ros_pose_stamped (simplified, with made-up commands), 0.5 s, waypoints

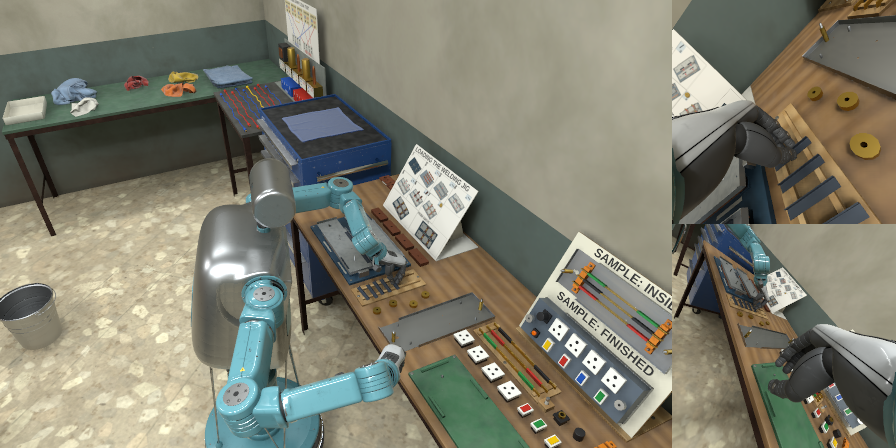R 391 -437 192, 15 21 -97, 55 79 26, 22, tips 15 29 124, 22 65 125, 4 65 125. L 530 73 29, 0 -1 -100, -97 -25 0, 0, tips 15 -40 125, 21 -54 125, 4 -54 126. Base. Camera 173 -1203 1198, 10 81 -57, 99 -15 -4
right_pose: {position: {x: 0.3912, y: -0.4368, z: 0.1917}, orientation: {x: 0.296, y: 0.946, z: 0.125, w: 0.041}}
right_gripper: {position: 0.0217}
right_thumb: {thumb_x: 0.0149, thumb_y: 0.0287, thumb_z: 0.1240}
right_index: {index_x: 0.0216, index_y: 0.0655, index_z: 0.1254}
right_middle: {middle_x: 0.0041, middle_y: 0.0652, middle_z: 0.1254}
left_pose: {position: {x: 0.5304, y: 0.0725, z: 0.0294}, orientation: {x: 0.792, y: -0.611, z: 0.001, w: 0.003}}
left_gripper: {position: 0.0000}
left_thumb: {thumb_x: 0.0150, thumb_y: -0.0404, thumb_z: 0.1248}
left_index: {index_x: 0.0212, index_y: -0.0540, index_z: 0.1253}
left_middle: {middle_x: 0.0041, middle_y: -0.0542, middle_z: 0.1257}
base: {forward: 0.0000, left: 0.0000, turn_left: 0.000}

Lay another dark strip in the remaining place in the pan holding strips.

right_pose: {position: {x: 0.3914, y: -0.4367, z: 0.1917}, orientation: {x: 0.296, y: 0.946, z: 0.125, w: 0.041}}
right_gripper: {position: 0.0221}
right_thumb: {thumb_x: 0.0147, thumb_y: 0.0287, thumb_z: 0.1240}
right_index: {index_x: 0.0215, index_y: 0.0655, index_z: 0.1254}
right_middle: {middle_x: 0.0040, middle_y: 0.0654, middle_z: 0.1254}
left_pose: {position: {x: 0.5159, y: 0.0950, z: 0.0687}, orientation: {x: 0.704, y: -0.711, z: 0.005, w: -0.005}}
left_thumb: {thumb_x: 0.0165, thumb_y: -0.0537, thumb_z: 0.1196}
left_index: {index_x: 0.0206, index_y: -0.0472, index_z: 0.1221}
left_middle: {middle_x: 0.0041, middle_y: -0.0493, middle_z: 0.1233}
base: {forward: 0.0000, left: 0.0001, turn_left: 0.000}
